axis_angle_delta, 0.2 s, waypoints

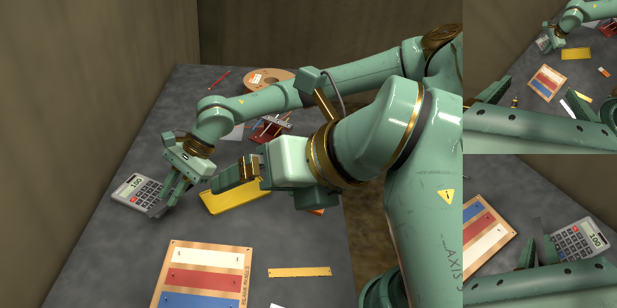R 650 -1 926, 46 42 -78, 80 -57 17, 19. L 445 210 1183, 57 -38 -73, -80 -46 -38, 110. Camera 437 552 1507, 10 -78 -62, -99 -13 0

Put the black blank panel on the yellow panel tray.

right position: -3.6 -2.6 0.1; rotation: 0.43 0.29 -0.85 6.4; gripper: 0.0
left position: 0.0 0.0 0.0; rotation: 0.81 -0.29 0.51 0.1
